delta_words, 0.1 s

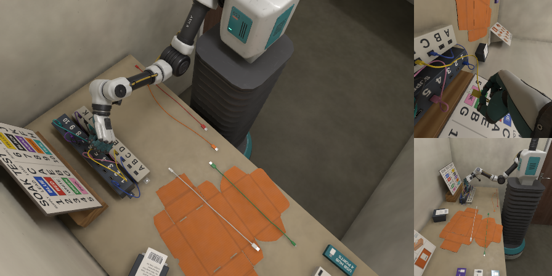R -301 1022 380, -59 57 -57, 71 5 -70, 0, tips 18 38 106, 19 52 108, 6 45 65, -10 43 58, -22 41 53. Base. Camera 2041, 10 91 40, 99 -11 0

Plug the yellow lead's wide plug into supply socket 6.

R left 41 down 6 away 26 tipnear 1 ccw 1 tipleft 1t500504498i501496498m500500500r500500500l500500500 B500500500
